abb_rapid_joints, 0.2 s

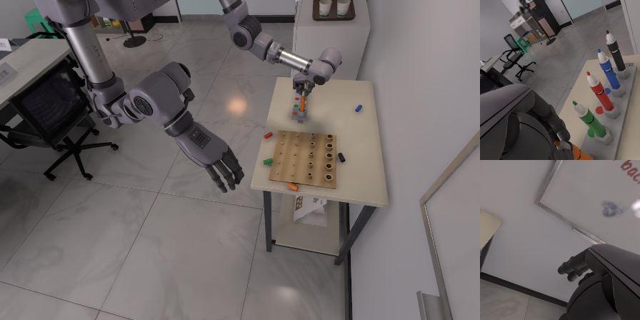R joints -11 4 136 2 -88 3, 380 -280 357, 0 0 -100, 100 0 0, 96, tips 15 -12 123, 26 105 124, 5 106 125, -16 106 122, -40 102 103. L joints 19 4 56 -11 -109 156, 379 370 137, 0 0 -100, 93 -36 0, 9, tips 15 -35 125, 21 -59 125, 5 -59 126, -11 -40 66, -27 -38 59. Torso joints 668. Base. Camera 658 -564 849, -38 51 -77, 87 49 -10
T_ROB_R: MoveAbsJ [-11.1,3.6,136.3,2.2,-88.2,2.6], vmax, fine, tool0;
T_ROB_R: g_MoveTo 96.0;
T_ROB_R: Set_thumb [15.0,-12.1,123.1];
T_ROB_R: Set_index [25.9,105.4,124.4];
T_ROB_R: Set_middle [5.0,106.3,125.3];
T_ROB_R: Set_ring [-16.1,106.2,121.7];
T_ROB_R: Set_little [-39.7,102.0,103.2];
T_ROB_L: MoveAbsJ [18.7,3.7,56.4,-10.9,-109.5,156.3], vmax, fine, tool0;
T_ROB_L: g_MoveTo 8.8;
T_ROB_L: Set_thumb [15.2,-34.9,124.6];
T_ROB_L: Set_index [21.5,-59.0,125.3];
T_ROB_L: Set_middle [5.0,-58.6,125.6];
T_ROB_L: Set_ring [-11.3,-40.0,65.8];
T_ROB_L: Set_little [-27.1,-37.9,59.0];
Set_torso [667.8];
Set_base [0.0,0.0,0.0];

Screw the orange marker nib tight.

T_ROB_L: MoveAbsJ [18.2,3.4,56.9,-12.2,-109.1,154.5], vmax, fine, tool0;
T_ROB_L: g_MoveTo 0.0;
T_ROB_L: Set_thumb [15.2,-34.9,123.6];
T_ROB_L: Set_index [21.5,-54.0,125.2];
T_ROB_L: Set_middle [5.0,-57.6,125.6];
T_ROB_L: Set_ring [-11.6,-40.0,65.0];
T_ROB_L: Set_little [-27.4,-37.9,59.1];
Set_base [0.0,-0.2,0.0];
